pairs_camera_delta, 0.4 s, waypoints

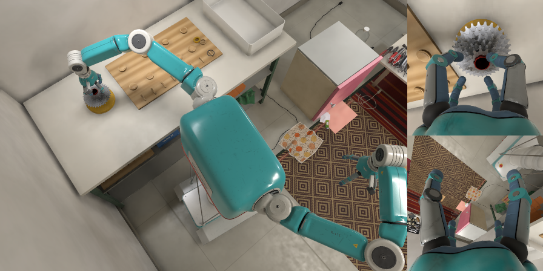R 567 141 1066, 1 37 93, -49 -81 33, 126, tips 0 -73 123, 72 0 123, 0 72 123, -72 0 123. L -525 -231 1402, 2 36 93, -46 83 -31, 57, tips 0 35 123, 35 0 123, 0 -36 123, -35 0 123. Base. Camera 1332, -1 -37 -93

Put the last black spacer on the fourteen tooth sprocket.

R: position x=+1 y=-1 z=+1 rotation rx=-0.1 ry=-0.1 rz=+0.0 ring ring_x=+0 ring_y=+0 ring_z=+0 | L: position x=+141 y=-67 z=+23 rotation rx=-0.2 ry=+5.1 rz=+12.5 grip=-4 thumb thumb_x=+0 thumb_y=-1 thumb_z=+0 index index_x=-2 index_y=+0 index_z=+0 middle middle_x=+0 middle_y=+2 middle_z=+0 ring ring_x=+2 ring_y=+0 ring_z=+0
